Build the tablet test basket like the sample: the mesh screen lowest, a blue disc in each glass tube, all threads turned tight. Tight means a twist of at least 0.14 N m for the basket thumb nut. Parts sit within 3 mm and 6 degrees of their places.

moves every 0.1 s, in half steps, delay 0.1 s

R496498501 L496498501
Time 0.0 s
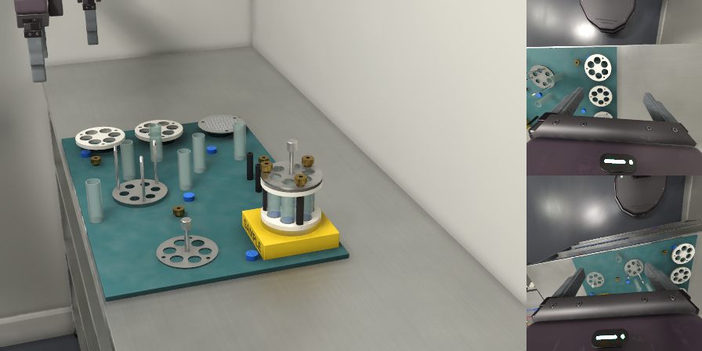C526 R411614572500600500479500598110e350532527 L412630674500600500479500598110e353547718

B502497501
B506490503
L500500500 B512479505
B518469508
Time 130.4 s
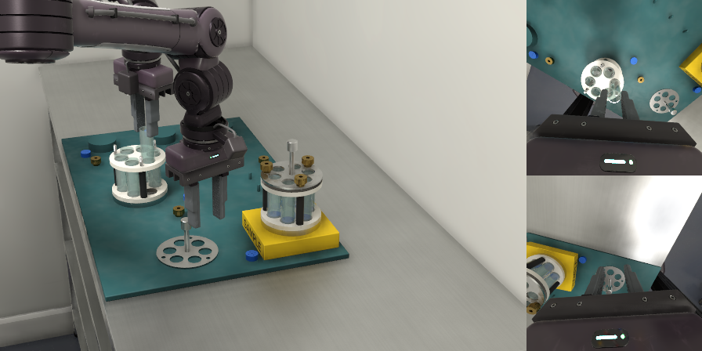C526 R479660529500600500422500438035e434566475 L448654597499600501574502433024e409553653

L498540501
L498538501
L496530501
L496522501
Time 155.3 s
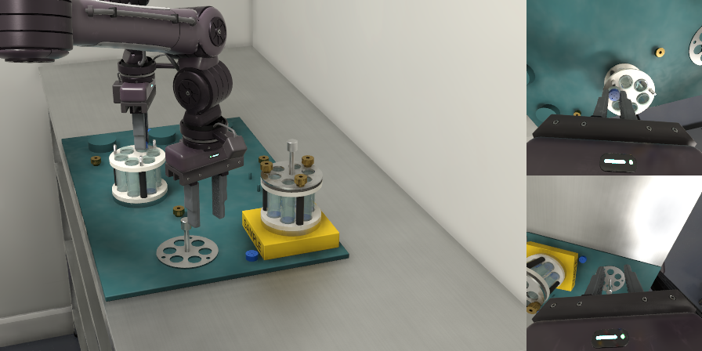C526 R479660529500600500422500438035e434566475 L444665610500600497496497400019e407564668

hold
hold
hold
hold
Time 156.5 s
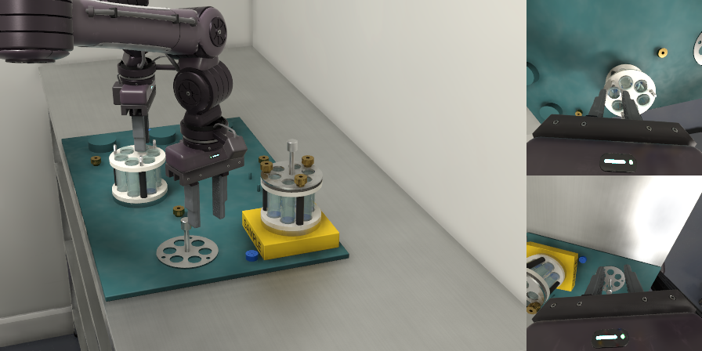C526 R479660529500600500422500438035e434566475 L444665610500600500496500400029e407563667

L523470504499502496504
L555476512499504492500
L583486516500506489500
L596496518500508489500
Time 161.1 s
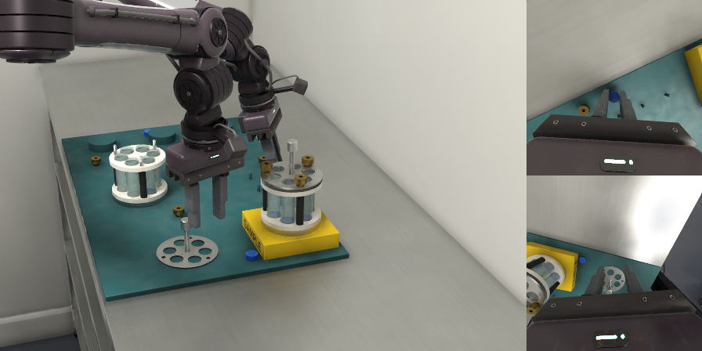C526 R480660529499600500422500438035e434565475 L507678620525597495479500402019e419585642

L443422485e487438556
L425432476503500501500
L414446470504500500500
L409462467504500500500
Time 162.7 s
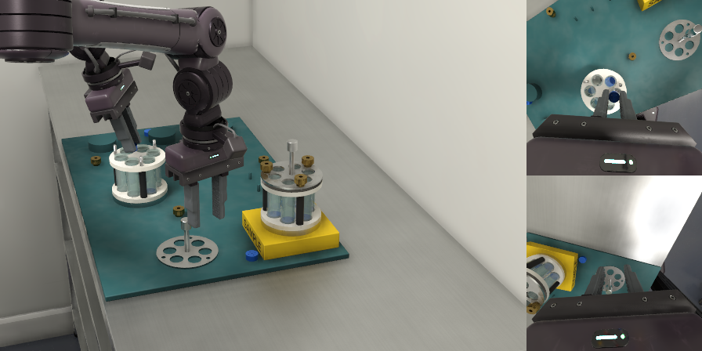C526 R479660529500600500422500438035e434565475 L442660595528596506479512403019e411562657

hold
L498502501
hold
hold
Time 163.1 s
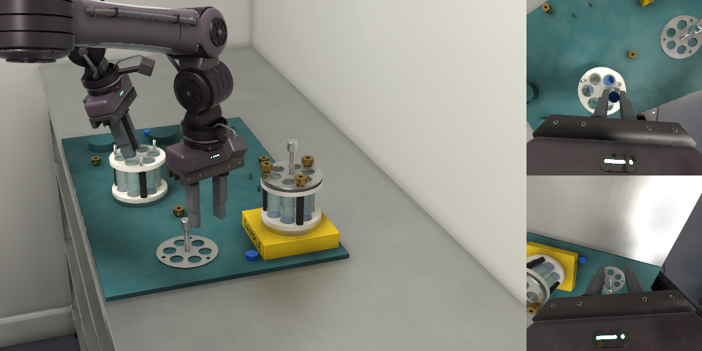C526 R479660529500600500422500438035e434565475 L442662595527596506479512403019e412563656

hold
hold
L499500503
L501500502
hold
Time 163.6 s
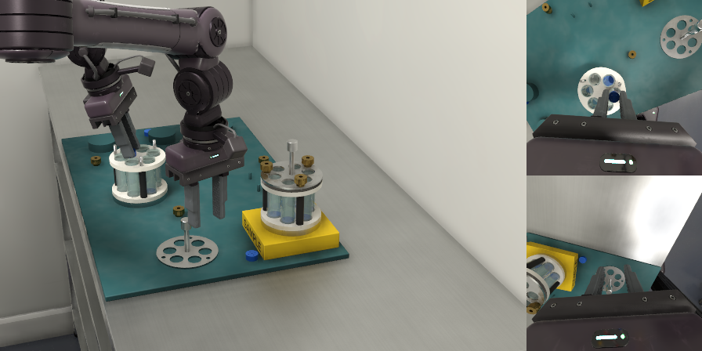C526 R479660529500600500422500438035e434565475 L442662595527596506479512403019e412563656

hold
hold
L496504501
L498508501
L498508501
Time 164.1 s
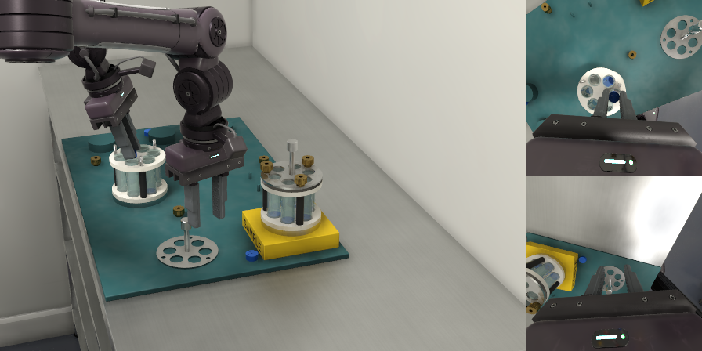C526 R479660529500600500422500438035e434565475 L442663595527596506479512403019e412564656

L496506501
L496504500497500499500
L497502497496500500500
L496502501486500503500
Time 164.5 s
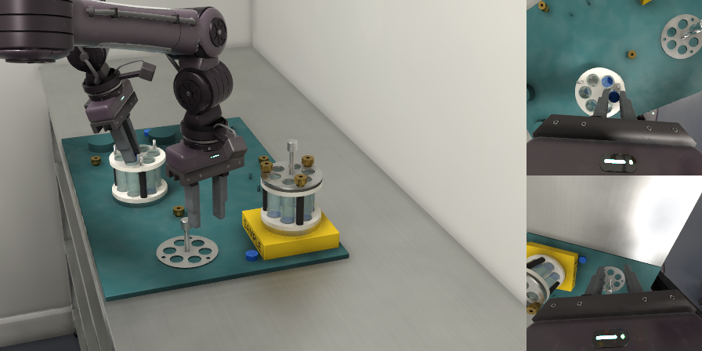C526 R479660529500600500422500438035e434565475 L442664595528596505479511403019e413565656

L497502503478500504500
hold
hold
L497498499498500501500
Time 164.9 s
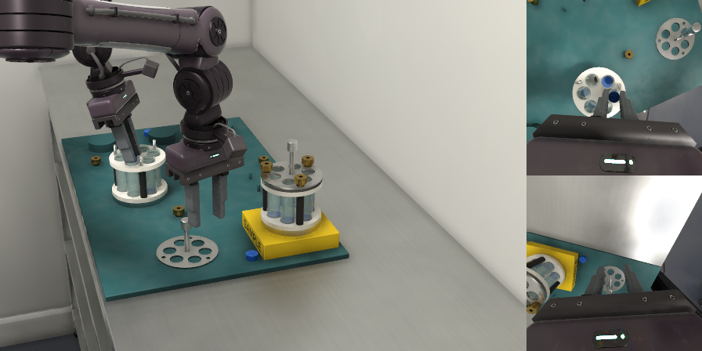C526 R479660529500600500422500438035e434565475 L442665595526596495479500402019e410567664

hold
hold
L497500503500500500510
hold
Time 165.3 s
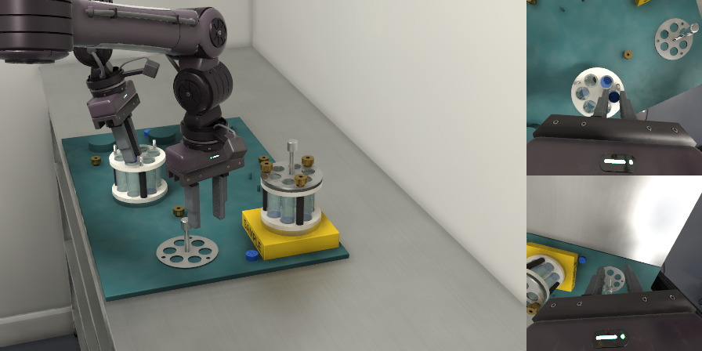C526 R479660528500600500422500438035e434565475 L442664595526596494479500402019e410567665

hold
hold
hold
hold
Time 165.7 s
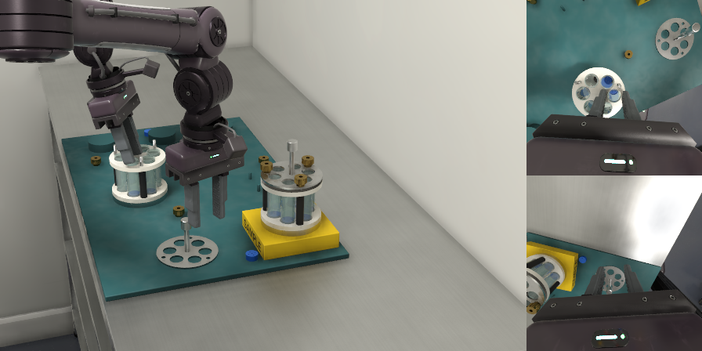C526 R479660529500600500422500438035e434565475 L442665595526597494479500402029e410567665

L496496501
L496482501
L498470505500496500504
L497476520501484502500
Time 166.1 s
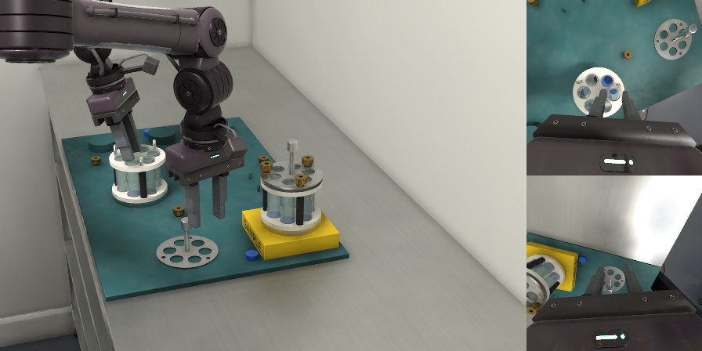C526 R479660529500600500422500438035e434565475 L442662595525597494479500402029e409566665

L497490533501472502500
L496498540501464502500
L494500543500462504500
L496500542500464504500
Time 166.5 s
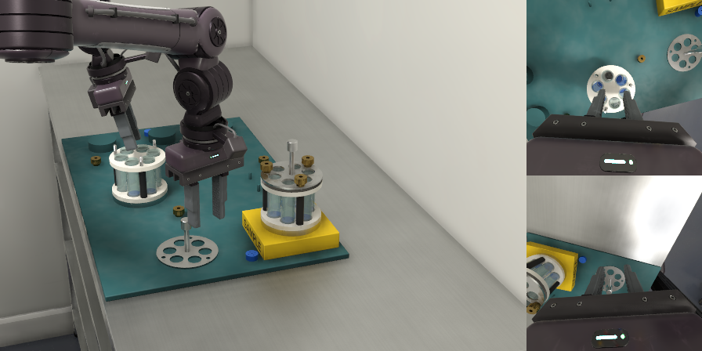C526 R479660529500600500422500438035e434565475 L442660603524597501505500400033e407566668

L496500542501464504500
L494500543500464504500e491490510
L494500543499464503500e488476507
L496498540499464503500e488482509
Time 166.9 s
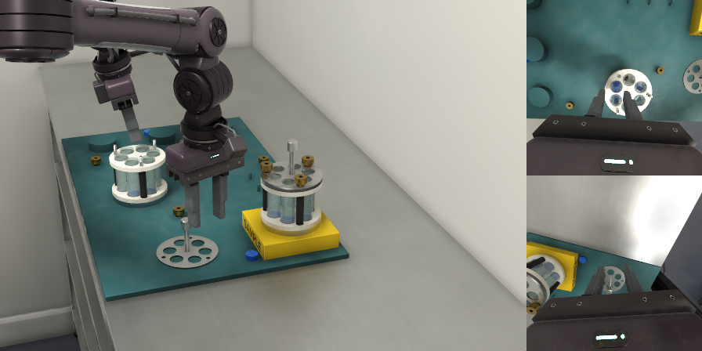C526 R479660529500600500422500438035e434565475 L441660611520598506529500404033e405565671

L494498541499462503500e488498515
L496498542499462503500e489504517
L494500543498464505500e488494513
L494500541497464503500e486480507
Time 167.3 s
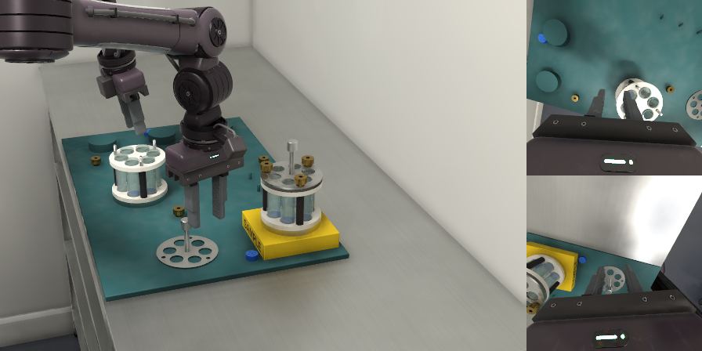C526 R479660529500600500422500438035e434565475 L441661621514598510558500418033e402562675

L496498540499464503500
L496498540499464503500
L496500540497464503500
L494500541496464501500
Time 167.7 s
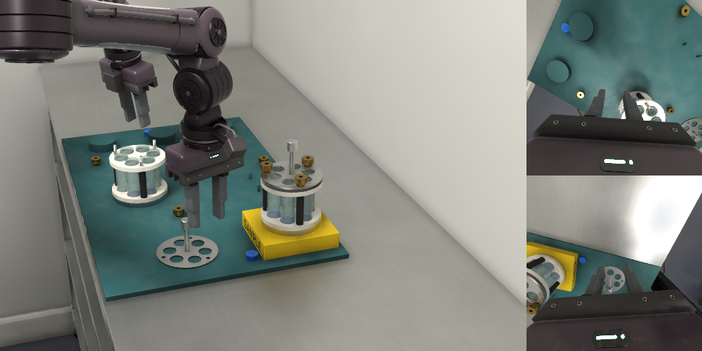C526 R479660528500600500422500438035e434566475 L440661629510599512576500435033e399561677

L494500541496462501500
L495500538496462501500e486490509
L495502538498464501500e487482505
L495502538498464501500
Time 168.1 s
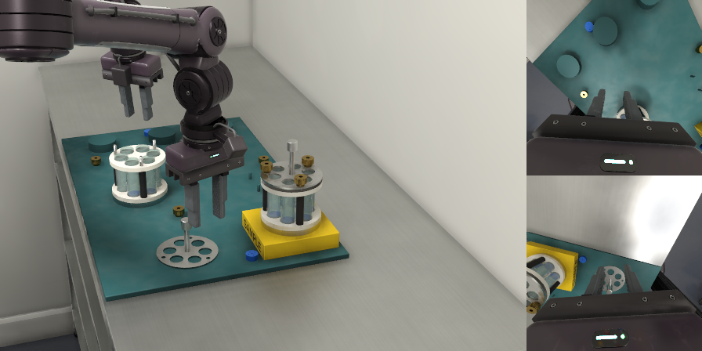C526 R479660529500600500422500438035e434565475 L440661637506599511591499459033e395561682

L495502538496464501500
L496502540496464501500
L496504542496464501500
L496504540496464501500
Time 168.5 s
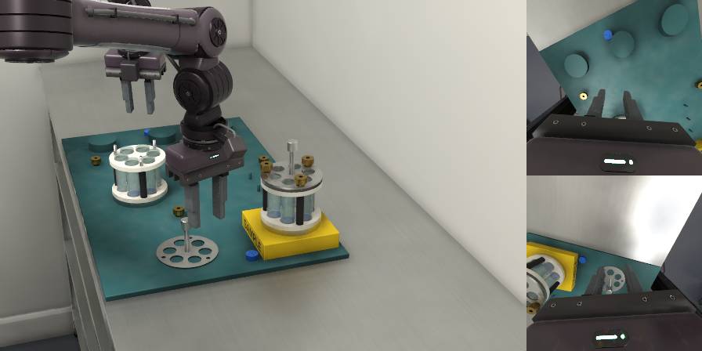C526 R479660529500600500422500438035e434565475 L439662647501600509599500489033e390562687

L495506538496464500500
L495506538497462499500
L495508538497462499500
L497508537496464500500e485508512
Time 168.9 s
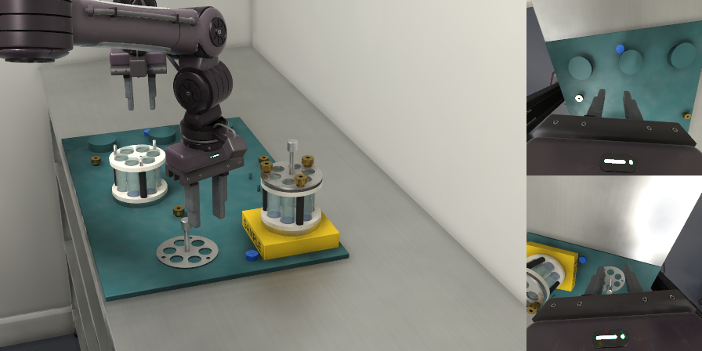C526 R479660529500600500422500438035e434565475 L439663655499600506598500518033e385566692

L497510537496464500500
L497510539497464499500
L497514539497464499500
L497518537497464497500
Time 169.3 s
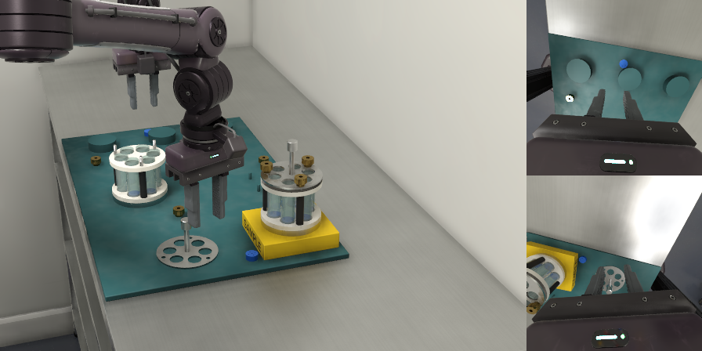C526 R479660529500600500422500438035e434566475 L439666663498600504591500541033e381567694

L497522537497464497500
L497526537497464497500
L496534536497466499500
L498542529499472498500
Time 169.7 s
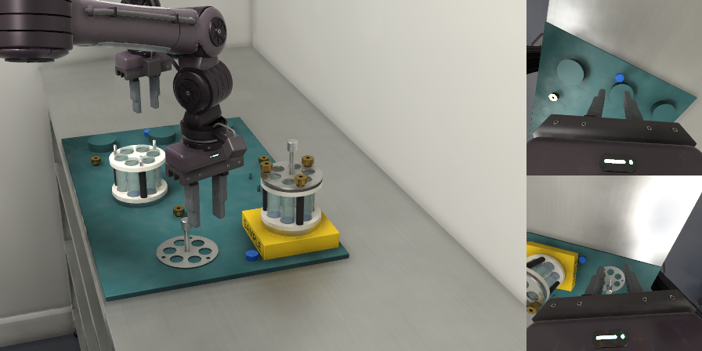C526 R479660529500600500422500438035e434566475 L438671671499600500576500565033e377572698

L499548520499480498500
L498538511499488498500
L497524503
L498510501
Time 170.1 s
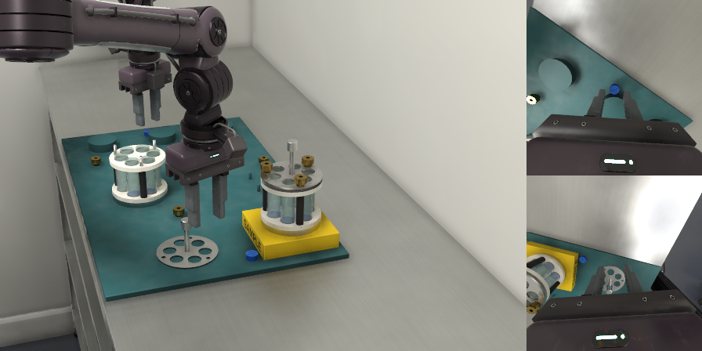C526 R479660529500600500422500438035e434566475 L438680675500600500567500574033e376577699

L497502499
hold
hold
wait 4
L497516499
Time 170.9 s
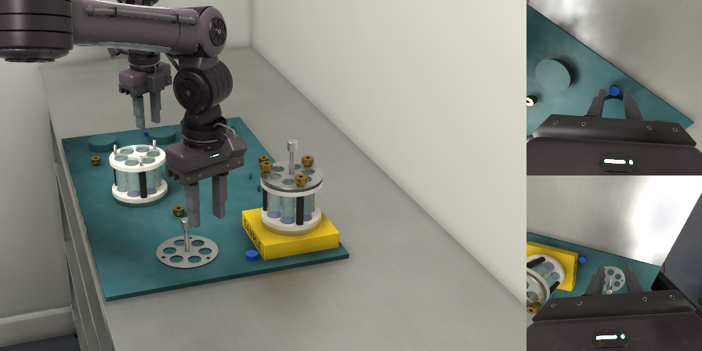C526 R479660529500600500422500438035e434566475 L438681675500600500567500574033e377577699

L497530499
L497526499
L500512500
hold
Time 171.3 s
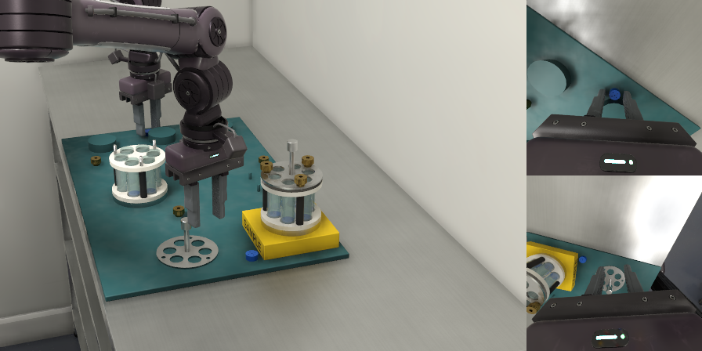C526 R479660529500600500422500438035e434566475 L438686675500600500567500574033e378580698

hold
L496498500500500500478
hold
hold
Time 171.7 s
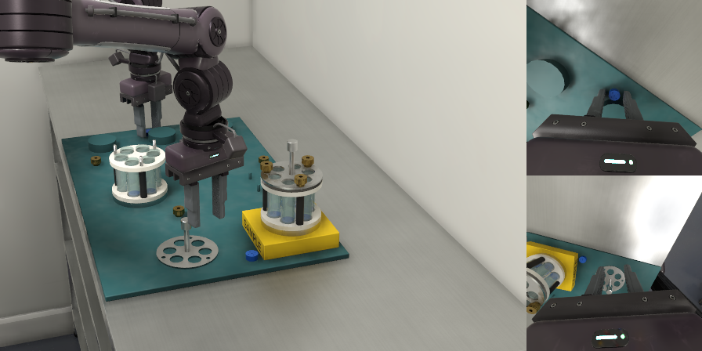C526 R479660529500600500422500438035e434566475 L438686675500600500567500574033e378580698

hold
hold
hold
L497496499
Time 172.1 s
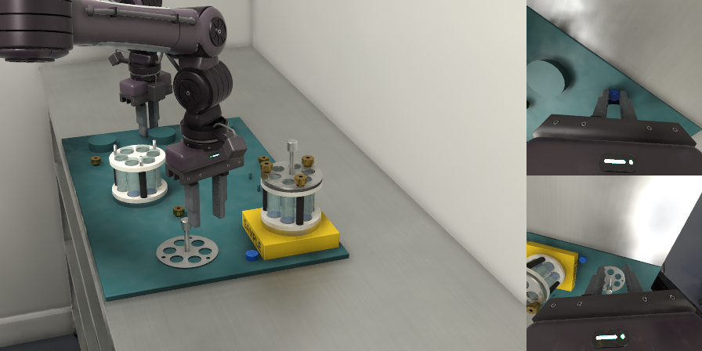C526 R479660529500600500422500438035e434566475 L438686675500600500567500574019e378580698

L497482499
L499462498
L500436494500502500500
L499420481
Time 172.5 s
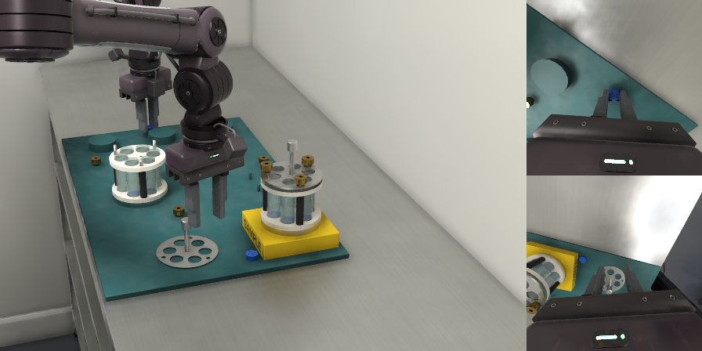C526 R479660529500600500422500438035e434566475 L439682675500600500567500574019e377578699

L505420456499506503500e513464489
L509432431497510503500e534466477
L511448413497512503500
L513462403497514503500
